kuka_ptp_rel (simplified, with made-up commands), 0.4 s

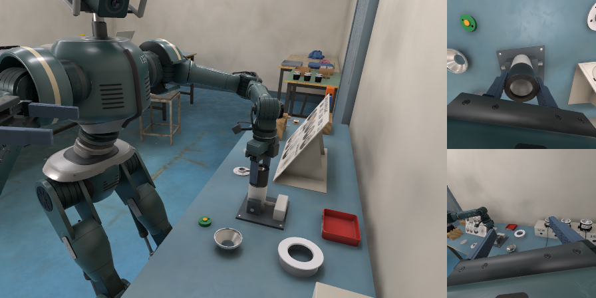R joints 3 34 59 135 -75 84 -20, 336 -337 401, 77 63 -7, 63 -77 5, 110. L joints 75 41 -80 99 -101 92 -129, 467 173 123, 0 0 -100, 12 99 0, 55. Torso joints 370. Base. Camera 763 -584 566, -45 79 -41, 86 51 5

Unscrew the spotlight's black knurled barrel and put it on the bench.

R: PTP_REL {A1 -0.01, A2 -0.02, A3 0.06, A4 -0.01, A5 0.04, A6 0.03, A7 -0.02}
L: PTP_REL {A1 -0.90, A2 -0.06, A3 1.31, A4 0.30, A5 -0.78, A6 0.80, A7 22.11}
L: GRIP(45.7)
